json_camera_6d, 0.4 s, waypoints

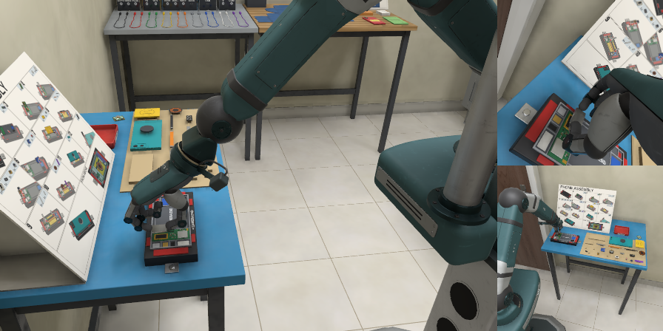R -161 116 757, -2 85 53, -99 5 -12, 12, tips 17 27 107, 17 64 109, 6 44 69. Base. Camera 542, 3 -85 -53
{"arm": {"position": [-0.161, 0.116, 0.757], "rotation": [0.133, 0.525, -0.841, -0.991, 0.052, -0.125], "gripper": 0.012, "thumb": [0.017, 0.027, 0.107], "index": [0.017, 0.064, 0.109], "middle": [0.006, 0.044, 0.069]}, "base": [0.000, 0.000, 0.000]}

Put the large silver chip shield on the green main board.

{"arm": {"position": [-0.160, 0.121, 0.760], "rotation": [0.133, 0.526, -0.840, -0.991, 0.052, -0.125], "gripper": 0.010, "thumb": [0.017, 0.028, 0.106], "index": [0.018, 0.061, 0.108], "middle": [0.006, 0.044, 0.068]}, "base": [0.000, 0.000, -0.001]}
